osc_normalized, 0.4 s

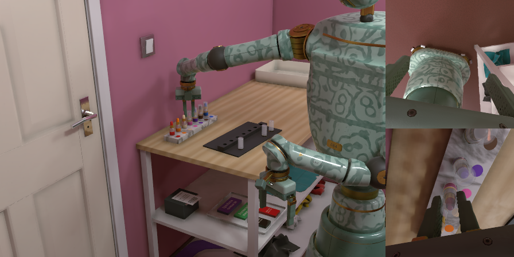R 212 -757 76, 0 0 -100, -83 56 0, 21. L 385 -4 17, 0 0 -100, 0 -100 0, 110. Base. Camera 1239 897 801, -49 -78 -38, -84 55 -4

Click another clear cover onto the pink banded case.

[-0.004, 0.000, -0.039, 0.000, 0.000, 0.000, 1.00, 0.000, 0.000, 0.000, 0.000, 0.000, 0.000, -1.00, 0.000, 0.000, 0.000]
